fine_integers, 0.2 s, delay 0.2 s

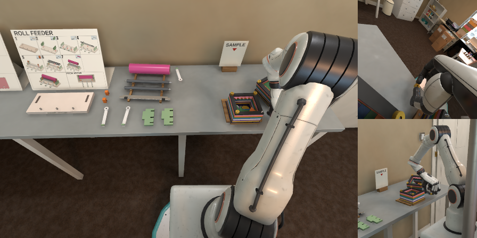R 475 -303 801, 1 0 -100, -90 -44 -1, 1, tips 25 50 154, 26 82 156, 9 63 89, -14 60 80, -31 59 72. Base. Head 0 54. Camera 15 155 1473, 58 0 -81, 0 -100 0
47548,-30303,80078,-26624,16569,-86,121,2482,5004,15426,2589,8240,15596,944,6272,8923,-1408,6004,7971,-3114,5921,7224,0,0,0,-14,9487

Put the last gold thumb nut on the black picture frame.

47589,-28927,84923,-27436,15236,10,0,2562,5444,15247,2670,7764,15394,943,6338,8916,-1428,6073,7937,-3038,5886,7254,10,-13,-1,-10,9481
